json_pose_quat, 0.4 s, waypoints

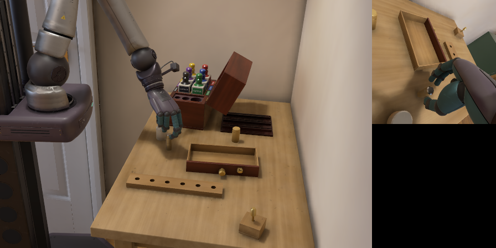R 408 12 64, 0 -1 -100, 63 -77 0, 33, tips 15 23 124, 24 71 125, 6 70 125, -10 40 66, -22 39 60. Base. Camera 443 -1122 667, 1 89 -45, 100 0 3
{"arm": {"position": [0.408, 0.012, 0.064], "rotation": [0.003, 0.942, 0.336, -0.001], "gripper": 0.033, "thumb": [0.015, 0.023, 0.124], "index": [0.024, 0.071, 0.125], "middle": [0.006, 0.070, 0.125], "ring": [-0.010, 0.040, 0.066], "little": [-0.022, 0.039, 0.060]}, "base": [0.000, 0.000, 0.000]}

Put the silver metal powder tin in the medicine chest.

{"arm": {"position": [0.408, 0.011, 0.054], "gripper": 0.019, "thumb": [0.015, 0.029, 0.124], "index": [0.024, 0.062, 0.125], "middle": [0.006, 0.062, 0.125], "little": [-0.021, 0.039, 0.060]}}
